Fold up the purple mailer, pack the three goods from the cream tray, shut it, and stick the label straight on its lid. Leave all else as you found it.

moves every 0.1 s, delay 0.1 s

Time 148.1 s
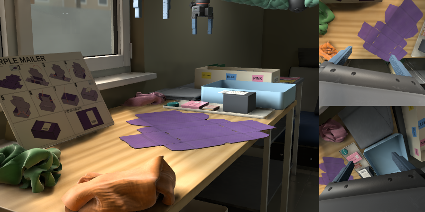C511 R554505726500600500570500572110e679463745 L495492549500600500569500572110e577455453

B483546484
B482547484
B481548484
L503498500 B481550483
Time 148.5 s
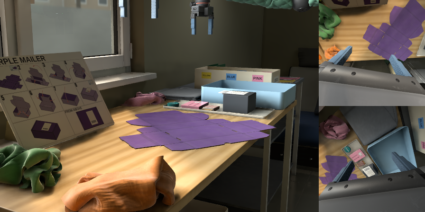C511 R552506716500600500573500568110e678463729 L485492541500600500573500569110e563455441

B482549483
B481550483
B481550483
B481550483
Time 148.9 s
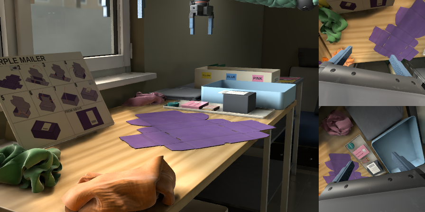C511 R550505703500600500576500564110e677463710 L475492532500600500576500565110e547455429

B481550483
B482549483
B483547484
B483546484
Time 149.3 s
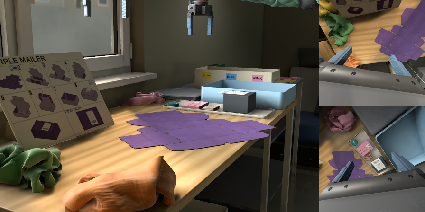C511 R547505691500600500580500561110e674463692 L463492524500600500579500561110e530455418

B483544485
B483544485
B484542485
B485540486
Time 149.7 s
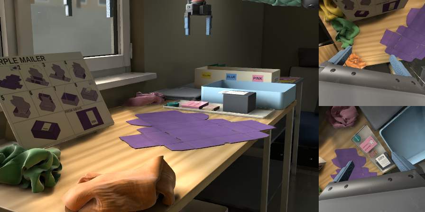C511 R544506681500600500582500557110e671463675 L453492518500600500582500557110e514455408

B486537488
B487534488
B488532489
B489528490
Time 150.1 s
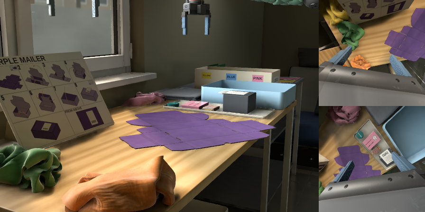C511 R541505672500600500584500554110e668463662 L443492512500600500584500554110e501455400

B490526491
B492522492
B493519494
B494516495
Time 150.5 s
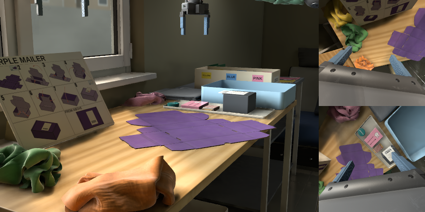C511 R539505666500600500586500551110e665463652 L437492509500600500586500552110e491455396

B495512496
B496509496
B498505498
hold
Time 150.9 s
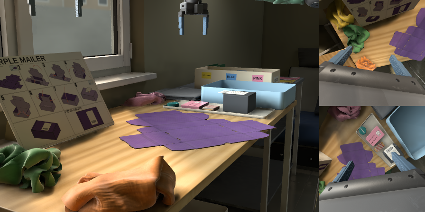C511 R538505663500600500586500550110e664463648 L433492507500600500586500551110e487455393

hold
R509506484500500500494 L513508501500500500495
R517514467500501501487 L525519503501501500487
R522521455 L535527504501501499500
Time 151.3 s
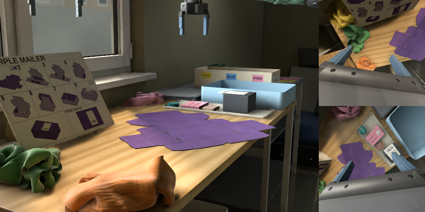C511 R539506661500600500587500550110e665464647 L435493508500600500586500551108e487456393

R524522451499501501486e517524496 L539529506501501499492
R525523450499501501500e516523495 L540531507501501499500
R525524450499501501493e516525494 L540533507500501498493
R524525450499501501500e514524493 L540532507500501498500
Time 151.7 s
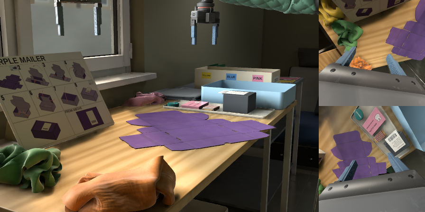C511 R548516641499600500587501549090e675474646 L450506510501600501587499549089e491463390

R524525450499501501493 L539532508501501499492
R525524450 L539531507501502499500
R525524450499501501492 L540531507501502499492
R526525449498501501500 L541532507501501499500e499506505
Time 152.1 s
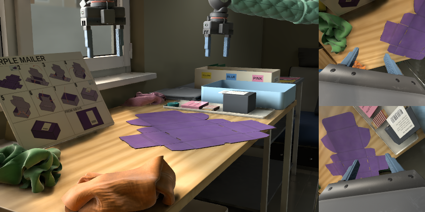C511 R558527620497600499588503548076e684484644 L466521514503600501588497548074e493466389

R525524451498501501493 L540532507501501498493e499508506
R525524450499501501500 L540532507501501498500
R525525449499501501493e509523488 L540532507501501499492
R525525450 L540532507501501499500
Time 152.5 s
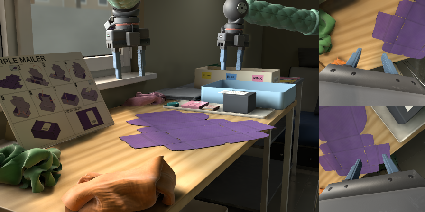C511 R568538598495600498589505546061e690495639 L483535517505600502588495546059e493470390

R525525450499500501493 L541533507501501499493
R525524450499501502500 L538533507501501499500
R525526451499501502494e508524482 L536535507501501499496
R522530455e507523482 L531538506501501499500
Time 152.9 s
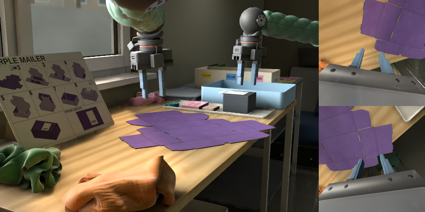C511 R578549577493600497589507545047e696505632 L499550520506600503589493545044e497481393

R519536461e506524481 L524541504501501499500
R512543473e506522482 L515541502
R505546485499501501500e505518485 L508538502
R501537495 L503528501
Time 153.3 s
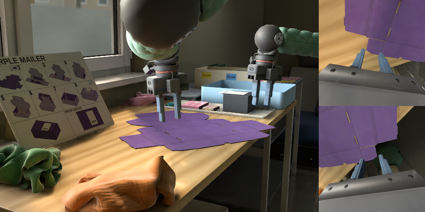C511 R586565561493600496589508545041e699515625 L509568522508600503589492544040e504494395

R501527499500500500500 L502521500
R501513500 L501510499
R501503499 L502502499
hold
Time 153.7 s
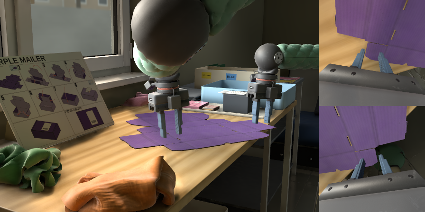C511 R585577560492600496589509544041e701519621 L510577522508600504589492544040e507499396

hold
L501498500
hold
R501498500 L501497500
R501497500
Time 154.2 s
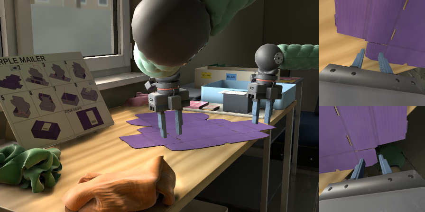C511 R585577559492600496589509544041e701519621 L510577522508600504589492544040e507500396

L501497499
hold
hold
hold
R501510499 L502510499
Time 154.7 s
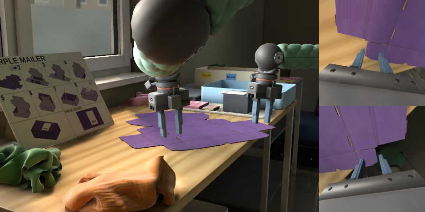C511 R585577559492600496589509544041e701519621 L510577522508600504589492544040e507499396

R500521498 L502520499
R500522498 L502521499
R500515498 L501514500
R501507499 L502507500
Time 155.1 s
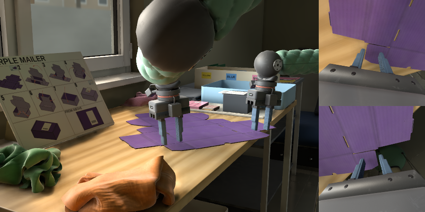C511 R585584559492600496589509544041e701521619 L510584522508600504589492544040e509502397

R501501499e496498501
hold
hold
R501500500 L501500499
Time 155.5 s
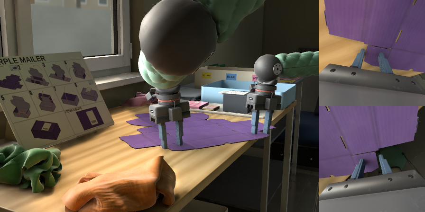C511 R585586559492600496589509544041e701521619 L510586522508600504589492544040e510503397

R501501500 L501501500
hold
hold
R500499500 L501500500
R499498500 L502499501
